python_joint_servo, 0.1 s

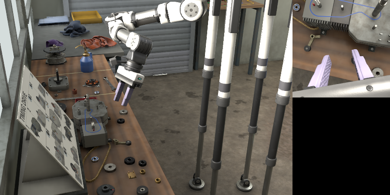R joints 20 76 -99 132 -132 87 76, 550 319 116, 36 26 -90, 60 -80 1, 42. Torso joints 636. Base. Camera 491 1485 690, -3 -90 -43, -100 3 0
arm.servo_j([0.341, 1.327, -1.723, 2.301, -2.297, 1.518, 1.331])
arm.gripper.move(0.042)
torso.move(0.636)
base.move(0.000, 0.000, 0.000)

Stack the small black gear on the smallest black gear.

arm.servo_j([0.148, 1.292, -1.696, 2.208, -2.324, 1.601, 1.464])
